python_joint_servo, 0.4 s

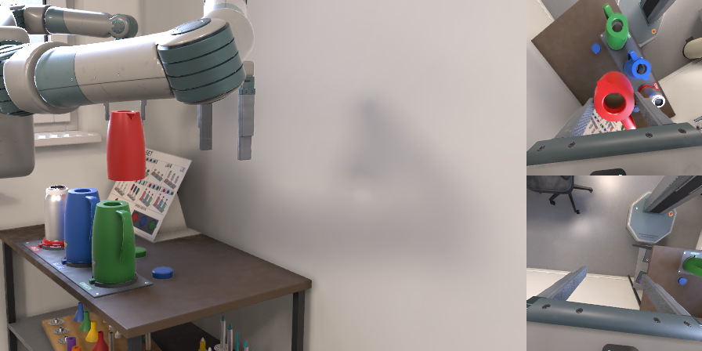R joints 107 76 -84 132 -71 104 -122, 397 -390 446, 0 0 -100, 0 100 0, 128. L joints 129 60 -122 113 108 -85 115, 525 373 434, 0 0 -100, -93 37 0, 92. Torso joints 816. Base. Camera -243 -1421 626, 57 80 -19, 82 -58 2
right.servo_j([1.867, 1.331, -1.460, 2.303, -1.247, 1.817, -2.127])
right.gripper.move(0.128)
left.servo_j([2.254, 1.047, -2.130, 1.966, 1.884, -1.492, 2.008])
left.gripper.move(0.092)
torso.move(0.816)
base.move(0.000, 0.000, 0.000)

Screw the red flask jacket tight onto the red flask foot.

right.servo_j([1.869, 1.329, -1.459, 2.301, -1.245, 1.820, -2.127])
left.servo_j([2.364, 1.327, -2.146, 2.036, 1.817, -1.671, 1.909])
left.gripper.move(0.082)
torso.move(0.815)
